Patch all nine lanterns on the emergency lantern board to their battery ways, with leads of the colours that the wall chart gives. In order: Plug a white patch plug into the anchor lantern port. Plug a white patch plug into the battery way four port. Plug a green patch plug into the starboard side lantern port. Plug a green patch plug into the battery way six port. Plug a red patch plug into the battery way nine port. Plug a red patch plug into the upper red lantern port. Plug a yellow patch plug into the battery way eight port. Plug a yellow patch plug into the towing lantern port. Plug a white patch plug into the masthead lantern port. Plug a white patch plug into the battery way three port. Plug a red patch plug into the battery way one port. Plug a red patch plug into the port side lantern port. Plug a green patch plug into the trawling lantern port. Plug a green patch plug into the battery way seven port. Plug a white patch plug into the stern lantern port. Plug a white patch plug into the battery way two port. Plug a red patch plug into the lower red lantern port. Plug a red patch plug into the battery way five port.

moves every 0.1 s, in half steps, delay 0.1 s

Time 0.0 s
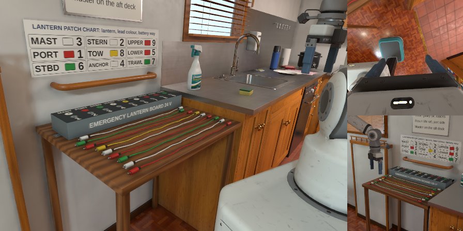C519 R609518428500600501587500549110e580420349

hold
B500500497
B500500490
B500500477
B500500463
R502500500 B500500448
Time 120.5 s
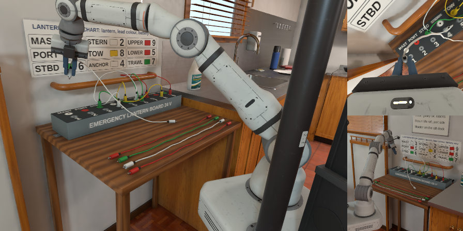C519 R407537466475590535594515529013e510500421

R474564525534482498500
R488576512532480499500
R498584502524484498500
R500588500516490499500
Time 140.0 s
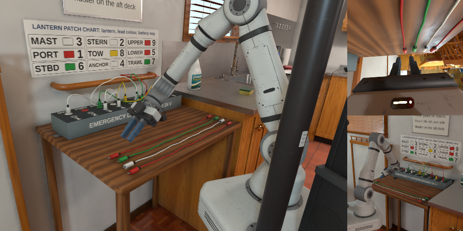C519 R464583429450565442576501435022e546477427

R502500500
hold
R498500498
R486502486
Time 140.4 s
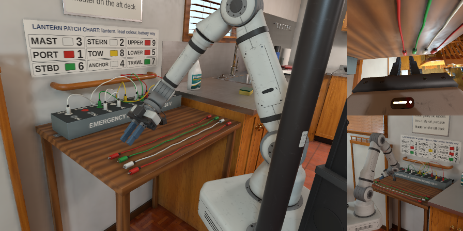C519 R464584428449564442575500434022e545477427

R473506474500498500500
R469514469
R470522468500498500500
R478528475
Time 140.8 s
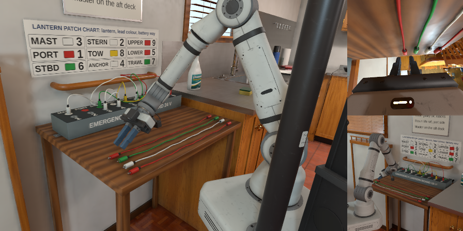C519 R459586423450564442576500435022e542478426

R485530484
R492526491
R495520495
hold
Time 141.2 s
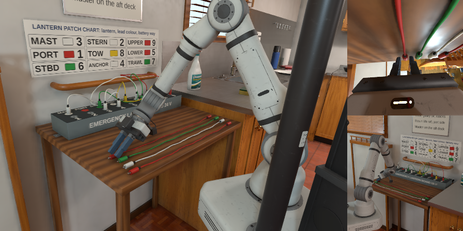C519 R456593420450564442576500435022e536482427

R500504500
hold
R500502500500500498484
hold
hold
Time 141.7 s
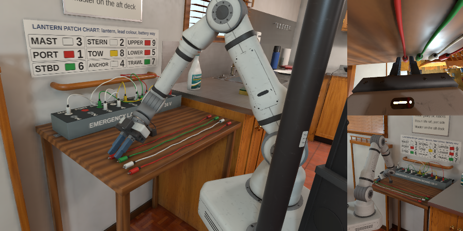C519 R456593420450564442576500435022e536482427

hold
hold
hold
R502478500502498500500
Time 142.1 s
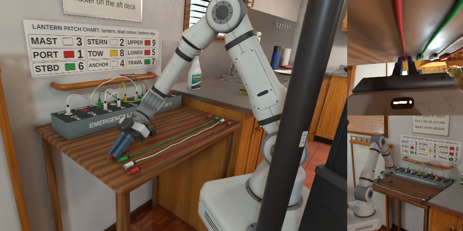C519 R455593420450564442576500435013e536482427

R500456500506496499500
R496436503516492499500
R491432508524486498500
R488430512530482497500
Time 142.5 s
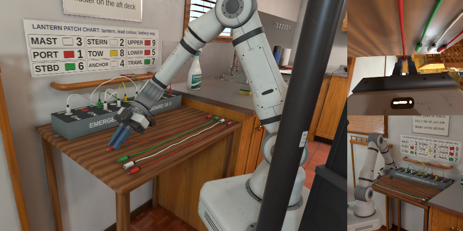C519 R455581421454570446580506440013e543477422

R483430517534482496500
R477432522534482496500
R474434525534480496500
R470436529534480496500
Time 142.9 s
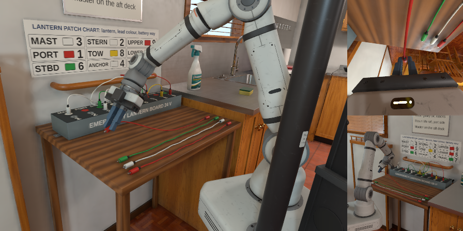C519 R450567425463583459587516454013e548474417

R468436530534480496500
R466438530534482496500
R466438530534482496500
R467440532534482496500
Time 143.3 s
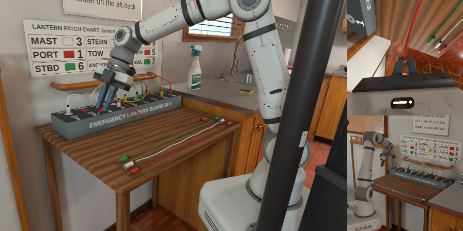C519 R445555430469591474593522470013e547474415

R467440532532480497500
R463442534532480497500
R461446535534480498500
R456454540534482498500
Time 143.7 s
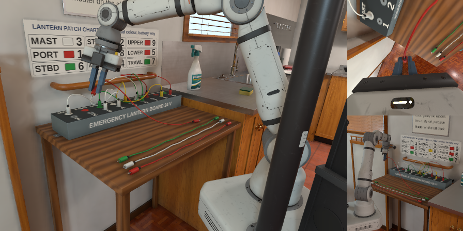C519 R437543437474596492596525489013e542476415

R453462544534482496500
R447476549534480496500
R446486551534480496500
R444492552534482498500
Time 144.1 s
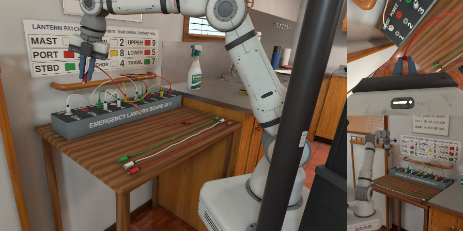C519 R427536447476596512597523509013e532481415

R442498552534482498500
R444508552534480498500
R447518549534480496500
R456534542534480496500
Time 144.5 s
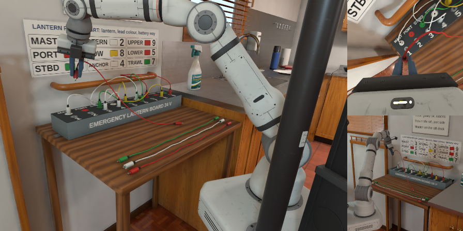C519 R414537459475591534594515529013e519491417

R465552532534480498500
R479564522534480498500
R489574510532482499500
R496582503526486498500
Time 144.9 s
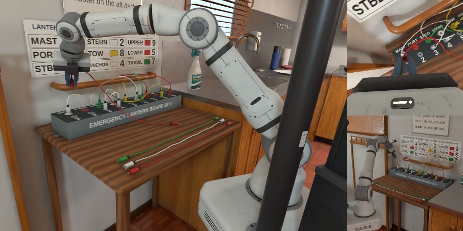C519 R409548464472582550590505543013e516493416

R500586500516490499500
R500576500
R502558500502500500500
R502532498
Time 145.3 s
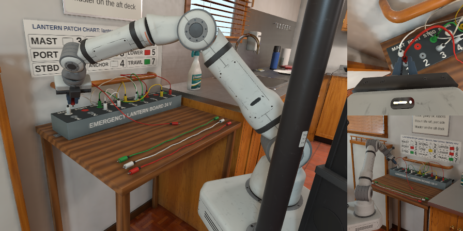C519 R408564465469577556588500548013e515494415

R502512498500500500500
hold
hold
hold
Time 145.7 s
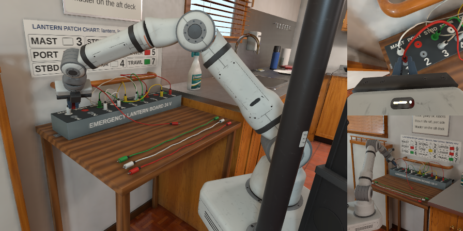C519 R409567464469577556588500548013e514495415

R500500500
R500504500
R500510498
R500512498
R500512498
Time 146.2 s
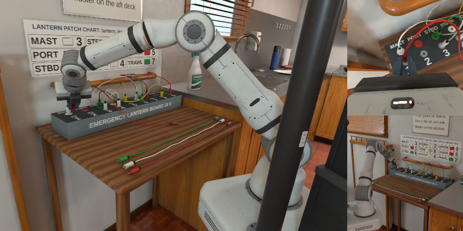C519 R409568464469577556588500548013e514495415

R500510498
R500510498
R500510500
R500512500
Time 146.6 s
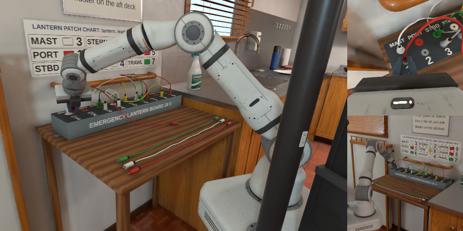C519 R408571464469577556588500548013e513496415

R500512500
R500512500
R500510500
R500514500
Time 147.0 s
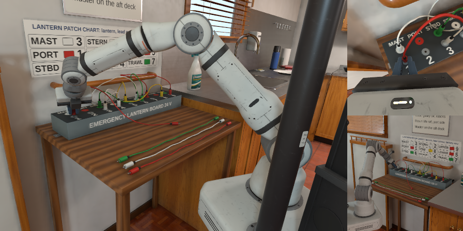C519 R409573464469576557588500548013e513496415

R500516500
R500520500
R500522500
R500526500
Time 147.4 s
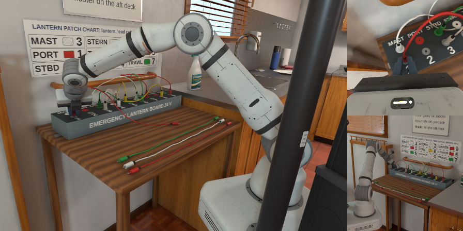C519 R409574464468576557588500548013e513496415

R500530500
R500526500
hold
hold
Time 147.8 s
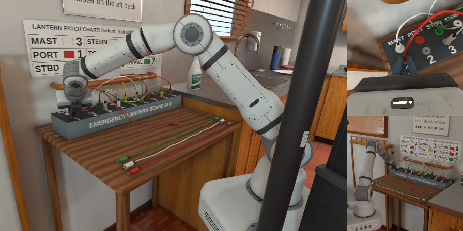C519 R409575464468575558588500548013e512497415

R500514500
R500504498495500497510
R500500498495500497509
R500500498498500498500
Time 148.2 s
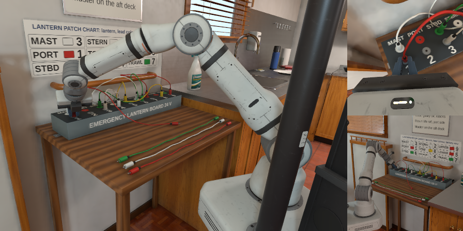C519 R409575464469576557588500548016e512497415

hold
R502496498
R508480489
R516458473500498498500
